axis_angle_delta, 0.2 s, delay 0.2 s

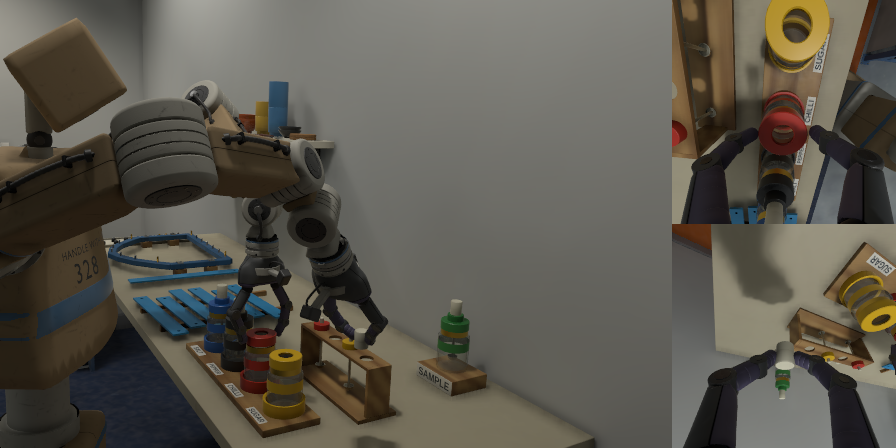R 523 -150 191, 37 37 -85, -70 71 0, 15, tips 0 -15 145, 0 17 146. L 376 60 118, 0 0 -100, -86 -52 0, 59, tips 0 37 145, 0 -38 146. Base. Camera 346 -1041 527, 14 97 -18, 99 -14 4

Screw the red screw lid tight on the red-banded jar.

right position: 0.0 0.0 0.0; gripper: 0.0; thumb: 0.0 3.2 -1.9; index: 0.0 -4.9 -3.9
left position: 0.1 0.0 0.0; rotation: -0.01 0.00 1.00 50.1; gripper: 6.3; thumb: 0.0 0.3 0.0; index: 0.0 -0.3 0.0
base: 0.0 0.0 0.0
